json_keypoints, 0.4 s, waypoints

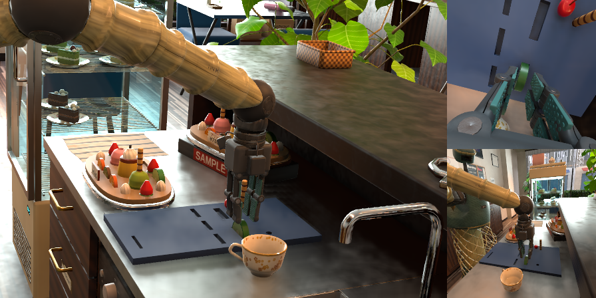R 820 -327 65, 0 0 -100, 98 22 0, 25. Base. Camera 466 -1686 657, 21 93 -31, 98 -19 8
{"arm": {"points": [819.6, -327.1, 184.6, 797.8, -331.7, 64.6, 842.0, -321.7, 64.7]}, "base": [0.0, 0.0, 0.000]}

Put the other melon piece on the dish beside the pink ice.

{"arm": {"points": [819.4, -327.1, 155.8, 797.6, -331.7, 35.7, 841.7, -321.7, 35.9]}}
